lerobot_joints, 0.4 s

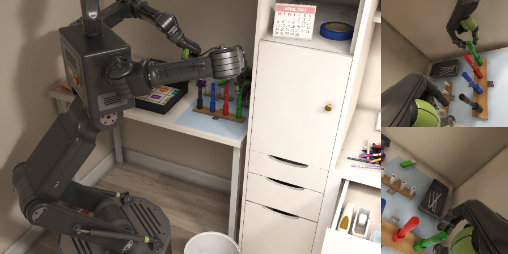R joints 109 39 -121 97 -100 37 -143, 558 -133 141, 0 0 -100, 87 49 0, 22, tips 15 28 124, 24 65 125, 6 65 125, -10 40 66, -21 39 59. L joints 94 37 -89 123 61 -77 70, 438 51 193, 0 -1 -100, -94 34 0, 8, tips 15 -30 125, 15 -64 126, 6 -43 74, -10 -40 66, -22 -40 59. Torso joints 351. Base. Camera -402 -1419 1006, 41 73 -55, 87 -49 0
{"right_j1.pos": 109.0, "right_j2.pos": 38.7, "right_j3.pos": -121.0, "right_j4.pos": 97.2, "right_j5.pos": -99.6, "right_j6.pos": 37.4, "right_j7.pos": -142.7, "right_grip.pos": 23, "right_thumb_x.pos": 14.9, "right_thumb_y.pos": 28.1, "right_thumb_z.pos": 124.1, "right_index_x.pos": 24.1, "right_index_y.pos": 64.8, "right_index_z.pos": 125.1, "right_middle_x.pos": 6.5, "right_middle_y.pos": 65.2, "right_middle_z.pos": 125.4, "right_ring_x.pos": -9.9, "right_ring_y.pos": 40.3, "right_ring_z.pos": 65.6, "right_little_x.pos": -21.0, "right_little_y.pos": 39.2, "right_little_z.pos": 59.3, "left_j1.pos": 94.5, "left_j2.pos": 36.9, "left_j3.pos": -88.7, "left_j4.pos": 123.2, "left_j5.pos": 60.8, "left_j6.pos": -76.9, "left_j7.pos": 70.4, "left_grip.pos": 8, "left_thumb_x.pos": 15.2, "left_thumb_y.pos": -30.4, "left_thumb_z.pos": 124.6, "left_index_x.pos": 15.0, "left_index_y.pos": -63.6, "left_index_z.pos": 125.9, "left_middle_x.pos": 6.1, "left_middle_y.pos": -43.4, "left_middle_z.pos": 74.1, "left_ring_x.pos": -10.0, "left_ring_y.pos": -40.5, "left_ring_z.pos": 66.2, "left_little_x.pos": -21.6, "left_little_y.pos": -39.6, "left_little_z.pos": 59.3, "t1.pos": 351.3, "forward.pos": 0.0, "left.pos": 0.0, "turn_left.pos": 0.0}

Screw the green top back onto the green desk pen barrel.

{"right_j1.pos": 108.9, "right_j2.pos": 38.2, "right_j3.pos": -120.9, "right_j4.pos": 97.0, "right_j5.pos": -100.0, "right_j6.pos": 37.7, "right_j7.pos": -141.7, "right_grip.pos": 16, "right_thumb_x.pos": 14.9, "right_thumb_y.pos": 32.1, "right_thumb_z.pos": 124.1, "right_index_x.pos": 24.1, "right_index_y.pos": 60.8, "right_index_z.pos": 125.1, "right_middle_x.pos": 6.5, "right_middle_y.pos": 60.2, "right_middle_z.pos": 125.4, "right_ring_x.pos": -9.9, "right_ring_y.pos": 40.2, "right_ring_z.pos": 65.1, "right_little_x.pos": -20.8, "right_little_y.pos": 39.5, "right_little_z.pos": 59.0, "left_j1.pos": 94.5, "left_j2.pos": 36.9, "left_j3.pos": -88.7, "left_j4.pos": 123.2, "left_j5.pos": 60.8, "left_j6.pos": -76.9, "left_j7.pos": 70.4, "left_grip.pos": 8, "left_thumb_x.pos": 15.3, "left_thumb_y.pos": -30.5, "left_thumb_z.pos": 124.8, "left_index_x.pos": 14.7, "left_index_y.pos": -63.5, "left_index_z.pos": 125.9, "left_middle_x.pos": 6.1, "left_middle_y.pos": -43.3, "left_middle_z.pos": 74.1, "left_ring_x.pos": -10.0, "left_ring_y.pos": -40.6, "left_ring_z.pos": 66.3, "left_little_x.pos": -21.4, "left_little_y.pos": -39.5, "left_little_z.pos": 59.3, "t1.pos": 351.3, "forward.pos": -0.1, "left.pos": 0.0, "turn_left.pos": 0.0}
